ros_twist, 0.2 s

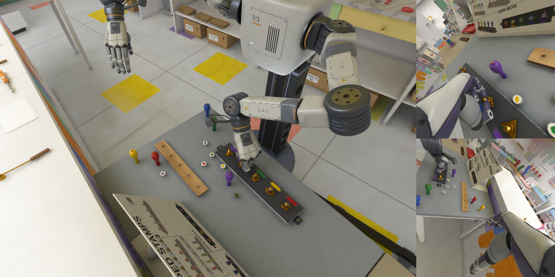R 540 -319 1113, 0 0 -100, 65 76 0, 96, tips 15 -12 123, 21 106 124, 4 106 125, -13 107 122, -28 104 102. L 479 207 886, 0 0 -100, -44 -90 0, 4, tips 18 -33 107, 18 -59 108, 7 -45 65, -10 -42 58, -22 -41 52. Base. Camera 885 500 1638, -42 -48 -77, -71 70 -5

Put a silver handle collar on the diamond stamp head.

right_twist: {linear: {x: 0.000, y: 0.000, z: 0.000}, angular: {x: 0.00, y: 0.00, z: 0.00}}
right_gripper: {position: 0.096}
right_thumb: {thumb_x: 0.000, thumb_y: 0.000, thumb_z: 0.000}
right_index: {index_x: 0.000, index_y: 0.000, index_z: 0.000}
right_middle: {middle_x: 0.000, middle_y: 0.000, middle_z: 0.000}
right_ring: {ring_x: 0.000, ring_y: 0.000, ring_z: 0.000}
right_little: {little_x: 0.000, little_y: 0.000, little_z: 0.000}
left_twist: {linear: {x: 0.000, y: 0.000, z: 0.000}, angular: {x: 0.00, y: 0.00, z: 0.00}}
left_gripper: {position: 0.000}
left_thumb: {thumb_x: 0.000, thumb_y: 0.000, thumb_z: 0.000}
left_index: {index_x: 0.000, index_y: 0.000, index_z: 0.000}
left_middle: {middle_x: 0.000, middle_y: 0.000, middle_z: 0.000}
left_ring: {ring_x: 0.000, ring_y: 0.000, ring_z: 0.000}
left_little: {little_x: 0.000, little_y: 0.000, little_z: 0.000}
cmd_vel: {linear: {x: 0.000, y: 0.000}, angular: {z: 0.00}}
